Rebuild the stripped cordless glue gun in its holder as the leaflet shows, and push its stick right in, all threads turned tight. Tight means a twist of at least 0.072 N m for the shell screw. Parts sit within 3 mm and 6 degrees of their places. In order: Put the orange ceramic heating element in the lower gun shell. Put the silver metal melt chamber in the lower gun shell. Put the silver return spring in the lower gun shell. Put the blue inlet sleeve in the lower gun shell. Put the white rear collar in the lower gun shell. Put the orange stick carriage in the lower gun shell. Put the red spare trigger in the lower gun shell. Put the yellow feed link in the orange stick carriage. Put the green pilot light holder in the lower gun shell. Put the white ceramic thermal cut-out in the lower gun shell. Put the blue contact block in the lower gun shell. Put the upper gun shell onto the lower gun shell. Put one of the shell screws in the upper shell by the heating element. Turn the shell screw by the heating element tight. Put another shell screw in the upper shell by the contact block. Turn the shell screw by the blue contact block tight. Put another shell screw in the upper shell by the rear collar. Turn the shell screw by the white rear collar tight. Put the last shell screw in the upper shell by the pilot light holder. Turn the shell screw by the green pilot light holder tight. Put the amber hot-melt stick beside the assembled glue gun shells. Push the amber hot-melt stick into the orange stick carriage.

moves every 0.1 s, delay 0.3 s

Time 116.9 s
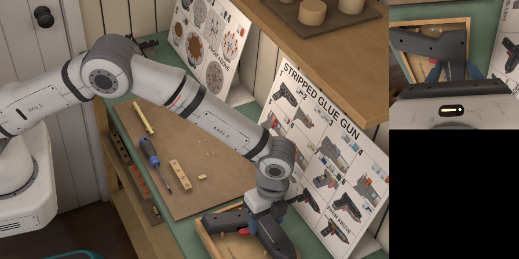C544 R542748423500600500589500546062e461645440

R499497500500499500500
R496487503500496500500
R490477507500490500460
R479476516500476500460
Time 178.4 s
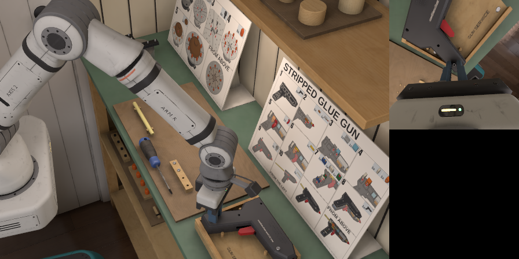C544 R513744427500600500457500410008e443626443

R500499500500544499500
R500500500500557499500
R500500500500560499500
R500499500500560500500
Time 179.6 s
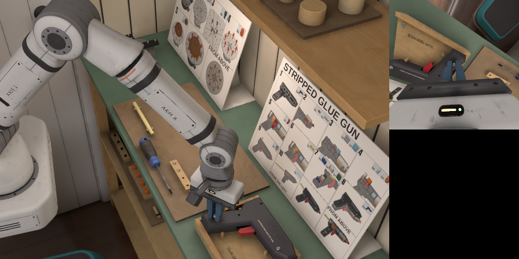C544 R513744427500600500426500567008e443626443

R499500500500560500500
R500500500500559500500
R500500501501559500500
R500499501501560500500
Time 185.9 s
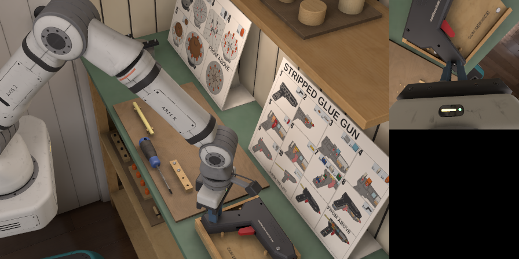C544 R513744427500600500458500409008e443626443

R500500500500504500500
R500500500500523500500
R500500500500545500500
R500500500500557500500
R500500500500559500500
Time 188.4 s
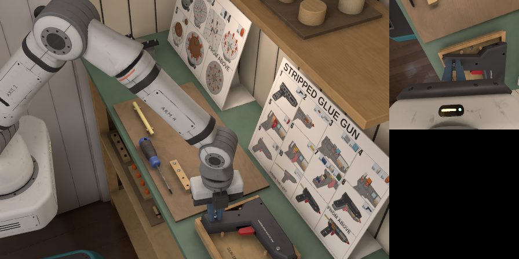C544 R513744427500600500600500491008e443626443

R500500500500560500500
R500500500500560500500
R500499500500560500500
R500499500500556500500
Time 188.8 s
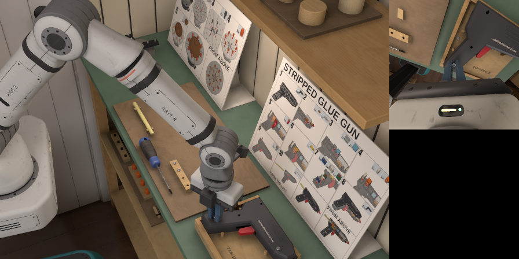C544 R513744427500600500560500420008e443626443

R500499500500536500500
R500499500500515500500
hold
hold
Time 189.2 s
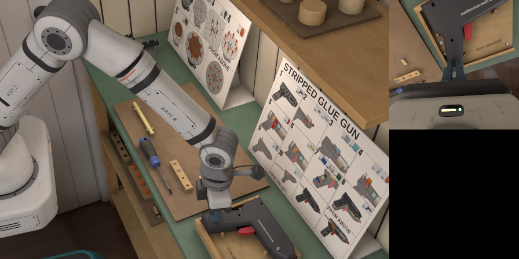C544 R513744427500600500503500400007e443626443

R500500500500500500510
R500500500500500500506
hold
hold
R500500500500496499500
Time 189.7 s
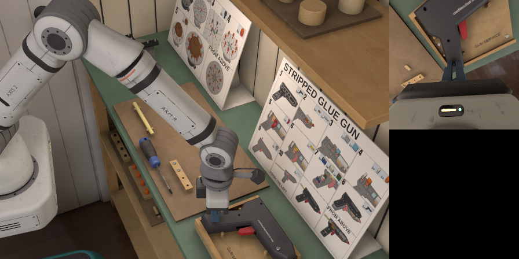C544 R513744427500600500501500400010e443626443

R500500500500477499500
R499499500500455500500
R499499500500443500500
R500500500500441500500
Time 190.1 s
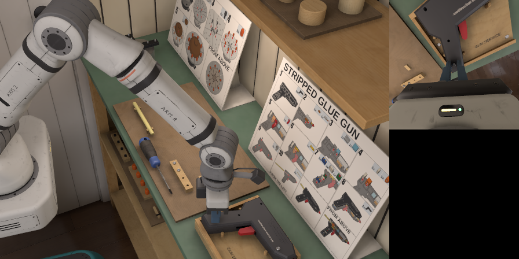C544 R513744427500600500505500400014e443626443

R500500500500440500500
R500500500500440500500
R500500500500440500500
R500500500500441500500
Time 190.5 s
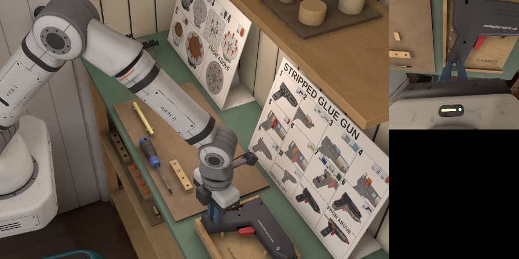C544 R513744427500600500574500432014e443626443

R500500500500440500500
R500499500500440500500
R500499500500440500500
R500500500500441500500
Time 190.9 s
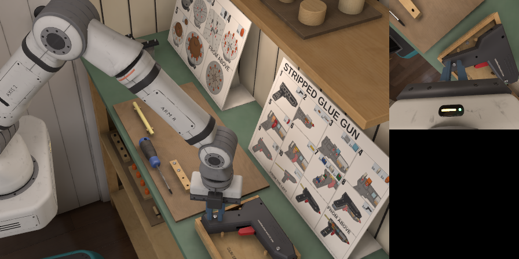C544 R513744427500600500600500509014e443626443

R500500500500441500500
R500500500500440500500
R500499500500440500500
R500500500500440500500
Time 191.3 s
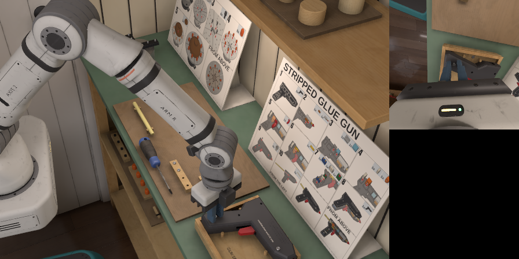C544 R513744427500600500560500580014e443626443

R500500500500441500500
R499500500500441500500
R499500500499440500500
R500500500499440500500
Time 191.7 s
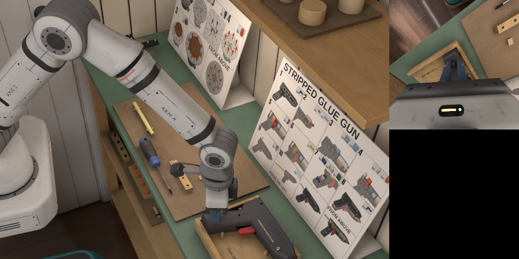C544 R513744427500600500481500598014e443626443

R500500500500440500500
R500500500500441500500
R500499500500441500500
R500499500500440500500
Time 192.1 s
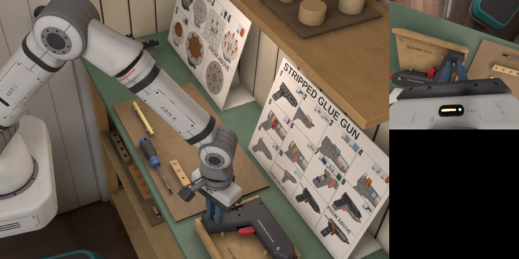C544 R513744427500600500415500552014e443626443

R500500500500440500500
R500500500500440500500
R500500500500440500500
R500499500500444500500
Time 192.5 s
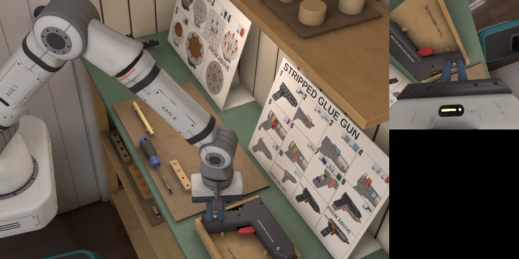C544 R513744427500600500404500472014e443626443

R500500500500464500500
R500500500500485500500
hold
hold
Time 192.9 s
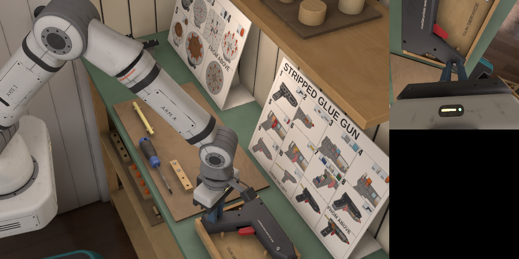C544 R513744427500600500453500412014e443626443

hold
R500500500500500500486
hold
hold
hold
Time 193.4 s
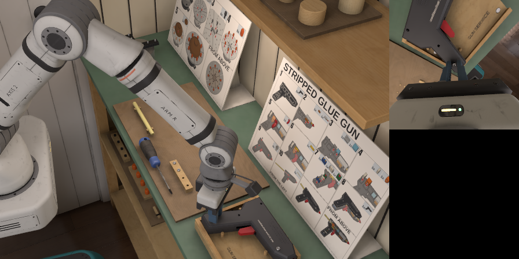C544 R513745427500600500458500409013e443626443

R500500501500504500500
R500500501500524500500
R500500501500545500500
R500500501500557500500
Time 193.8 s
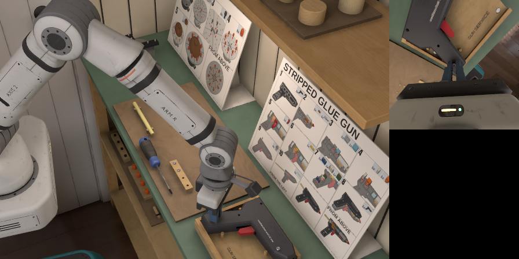C544 R513745427500600500456500410008e443626443

R500500501500560500500
R500499501500560500500
R500499501500560500500
R500499501500560499500
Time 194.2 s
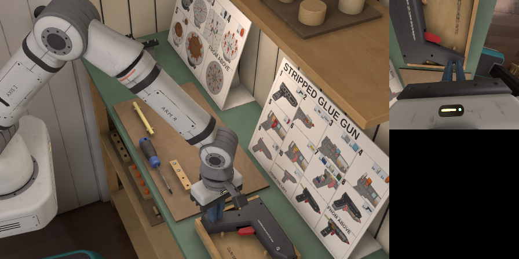C544 R513745427500600500409500459008e443626443

R500500501500560499500
R500499501500560500500
R500499501500561500500
R500500501500560500500
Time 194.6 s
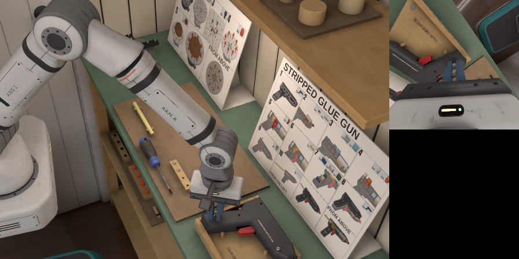C544 R513745427500600500408500540008e443626443

R500500501501560499500
R500500501501560500500
R500499501500560500500
R500499500500560500500
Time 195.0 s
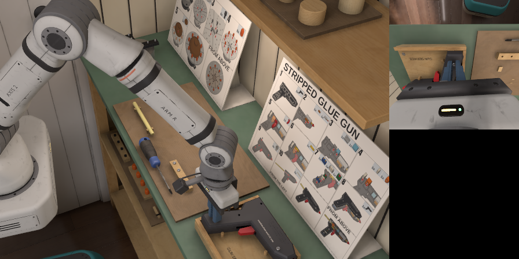C544 R513745427500600500468500595008e443626443

R500499500500560500500
R500500500500560500500
R500500500500560500500
R500500500500560500500
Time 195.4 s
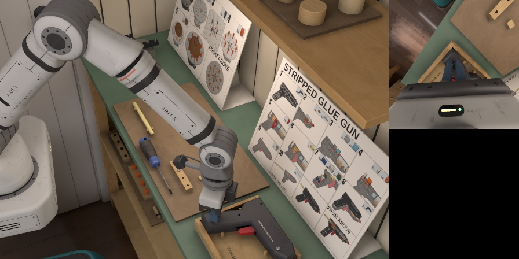C544 R513744427500600500558500582008e443626443

R500499500500560500500
R500499500500560500500
R500499500500560500500
R500500500500560500500
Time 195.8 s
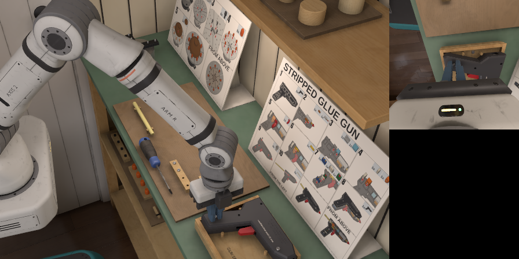C544 R513745427500600500597500522008e443626443

R500500500500560500500
R500500500500559500500
R500499500500560500500
R500499500500560500500
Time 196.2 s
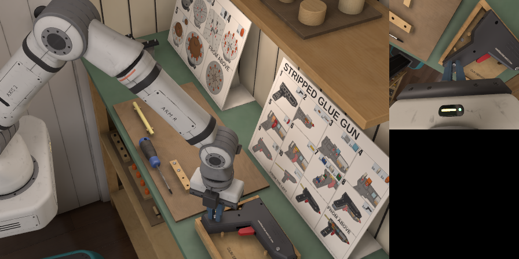C544 R513745427500600500582500443008e443626443

R500499500500556500500
R499500500500537500500
hold
hold
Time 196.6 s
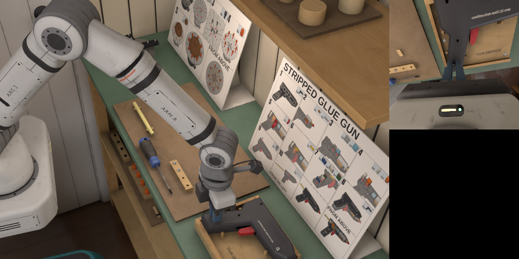C544 R513745427500600500515500401008e443626443

R500499501500500500500
hold
hold
R500499501500500500510
R500499501500500500506
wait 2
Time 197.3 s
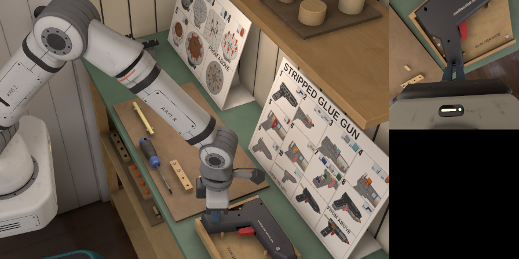C544 R513745427500600500501500400008e443626443

R500500499500487500500
R500500499500465500500
R500500500500448500500
R500500500500442500500
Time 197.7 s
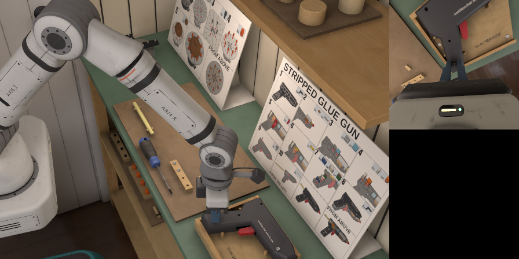C544 R513744427500600500506500400014e443626443

R499500500500440500500
R499500500500440500500
R500499500500440500500
R500500500500441500500
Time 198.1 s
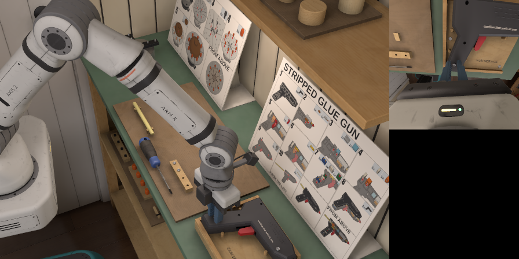C544 R513745427500600500574500432014e443626443

R500500500500440500500
R500500500500440500500
R500499500500440500500
R500500500500441501500
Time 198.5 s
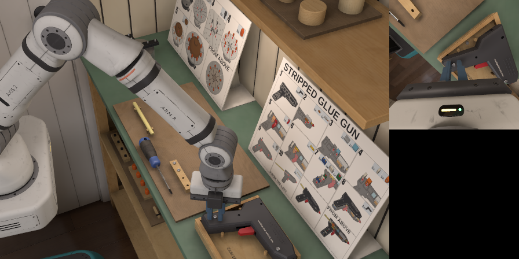C544 R513745427500600500600500509014e443626443

R499500500500441501500
R500500500500440500500
R500499500500440500500
R500499500500440500500
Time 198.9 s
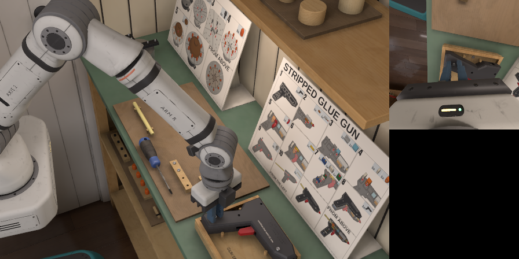C544 R513745427500600500560500580014e443626443

R500500500500441500500
R500500500500441500500
R500500500500440500500
R500500500500440500500
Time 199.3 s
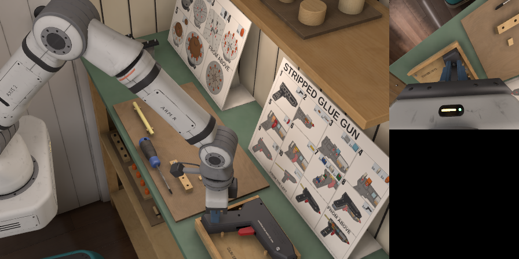C544 R513744427500600500471500596014e443626443

R500500500500440500500
R500500500500441500500
R500500500500440500500
R500500500500440500500
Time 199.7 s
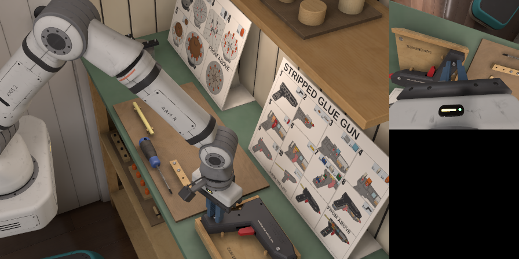C544 R513745427500600500415500552014e443626443

R500499500500440500500
R500499500500441500500
R500500500500441500500
R500500500500440500500
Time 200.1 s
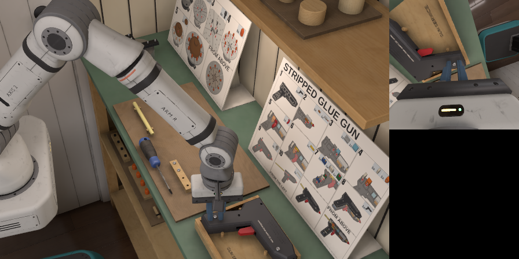C544 R513745427500600500404500472014e443626443

R499500500500452500500
R499499500500475500500
hold
hold
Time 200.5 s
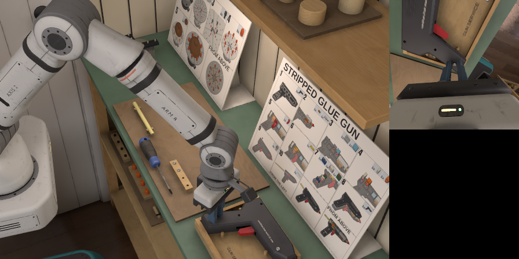C544 R513744427500600500452500412014e443626443

hold
R500500500500500500486
hold
hold
hold
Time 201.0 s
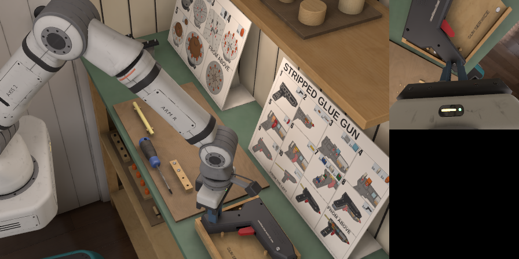C544 R513744427500600500457500410014e443626443

hold
hold
R500500500500512500500
R500500500500535499500
R500500500500552499500
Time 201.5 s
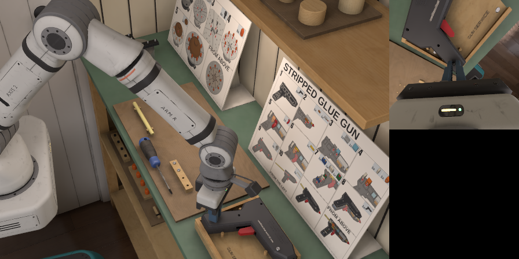C544 R513744427500600500457500410008e443626443

R500500500500559500500
R500500500500559500500
R500500500500560500500
R500500500500560500500
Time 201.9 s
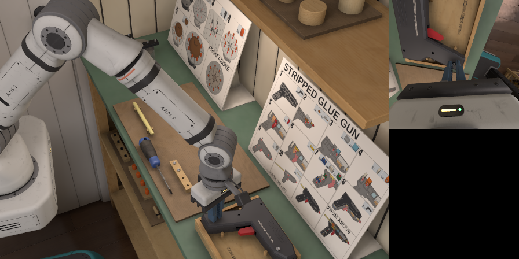C544 R513744427500600500413500450008e443626443

R500500500500560500500
R500500500500559500500
R500500500500559500500
R500500500500560500500
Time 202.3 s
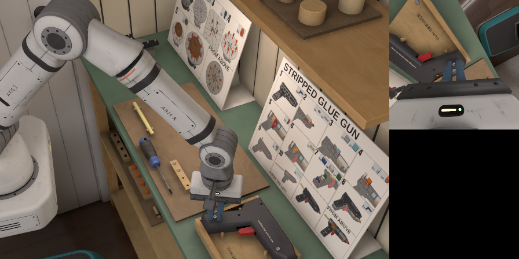C544 R513744427500600500405500531008e443626443

R500500500500560500500
R500500500500560500500
R500500500500560500500
R500500500500560500500
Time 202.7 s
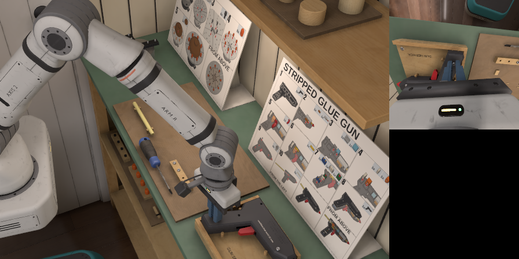C544 R513744427500600500459500591008e443626443

R500500500500559500500
R500500501500559500500
R500500501500560500500
R500500501500560500500
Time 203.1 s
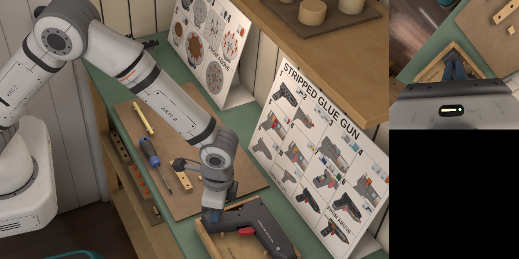C544 R513744427500600500540500592008e443626443

R500500501500560500500
R500500501500560500500
R500500501500560500500
R500500500500560500500
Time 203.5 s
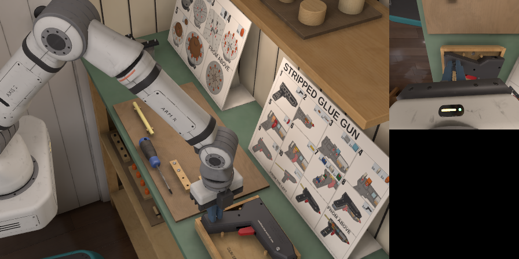C544 R513745427500600500595500532008e443626443

R500500500500560500500
R500500500500560500500
R500500500500560500500
R500500500499560500500
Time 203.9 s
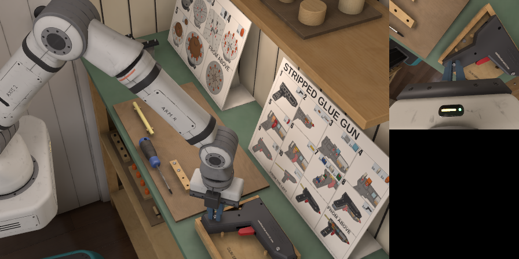C544 R513744427500600500582500443007e443626443

R499500500500560500500
R499500500500547500500
R499500500500526500500
hold
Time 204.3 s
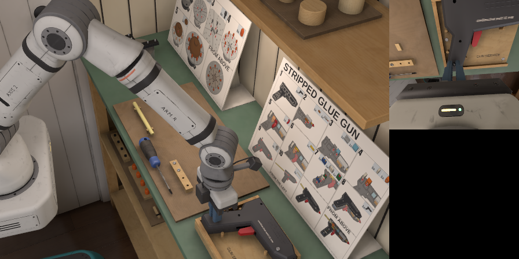C544 R513744427500600500514500401007e443626443

hold
hold
R500500501500500500510
R500500501500500500506
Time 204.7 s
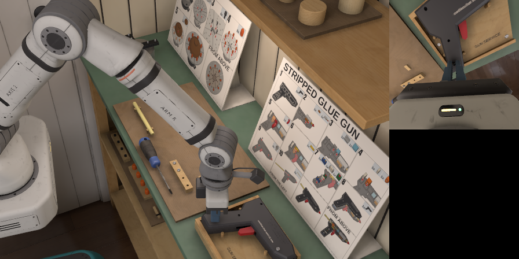C544 R513744427500600500501500400007e443626443

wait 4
R500500500
hold
hold
hold
